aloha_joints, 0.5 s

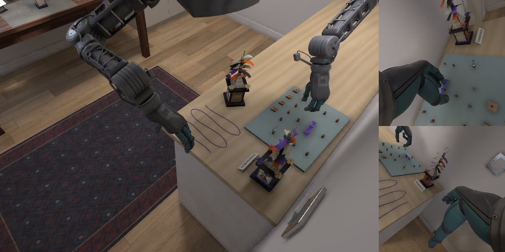R joints -24 56 23 122 76 -68 -26, 412 -385 1016, 1 0 -100, 78 63 0, 96, tips 15 -12 123, 21 106 124, 4 106 125, -13 107 122. L joints 87 55 -119 123 40 -54 66, 432 177 931, -13 13 -98, -92 35 16, 27, tips 15 -25 125, 24 -68 125, 6 -68 125, -10 -41 66. Torso joints 451. Base. Camera 815 -533 1612, -55 28 -79, 43 90 1
[1.514, 0.952, -2.071, 2.150, 0.702, -0.951, 1.158, 0.29, 0.015, -0.025, 0.125, 0.024, -0.068, 0.125, 0.006, -0.068, 0.125, -0.010, -0.041, 0.066, -0.417, 0.970, 0.400, 2.123, 1.322, -1.182, -0.451, 1.00, 0.015, -0.012, 0.123, 0.021, 0.106, 0.124, 0.004, 0.106, 0.125, -0.013, 0.107, 0.122, 0.451, 0.000, 0.000, 0.000]

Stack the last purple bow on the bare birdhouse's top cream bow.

[1.295, 0.895, -1.985, 1.997, 0.415, -1.167, 1.796, 0.29, 0.015, -0.025, 0.125, 0.024, -0.068, 0.125, 0.006, -0.068, 0.125, -0.010, -0.041, 0.065, -0.418, 0.970, 0.399, 2.123, 1.322, -1.181, -0.452, 1.00, 0.015, -0.012, 0.123, 0.021, 0.106, 0.124, 0.004, 0.106, 0.125, -0.013, 0.107, 0.122, 0.451, 0.000, 0.000, 0.000]
